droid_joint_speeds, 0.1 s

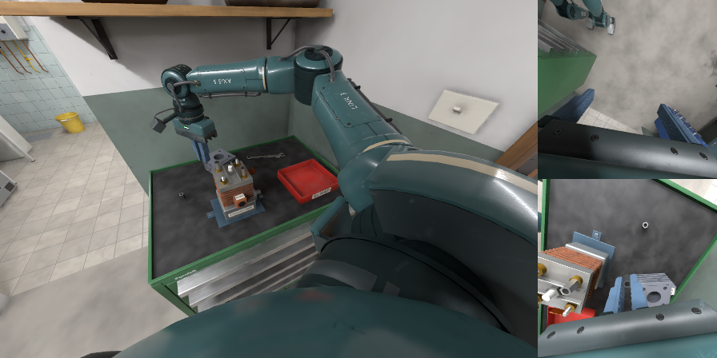R joints 109 38 -111 77 -74 85 -69, 547 -246 148, 0 -1 -100, 97 26 -1, 12. L joints 1 116 14 107 119 -96 21, 351 416 275, 0 0 -100, 0 100 0, 110. Torso joints 488. Base. Head -46 42. Camera 88 -60 463, 52 -53 -67, -72 -70 0

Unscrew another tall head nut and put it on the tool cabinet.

[-0.33, -0.46, -0.07, -0.74, 0.11, -0.16, 1.67, 0.92, -0.01, 0.00, 0.00, -0.01, 0.00, 0.00, -0.01, 0.00, 0.000, 0.000, 0.000, 0.00, 0.00, 0.00]
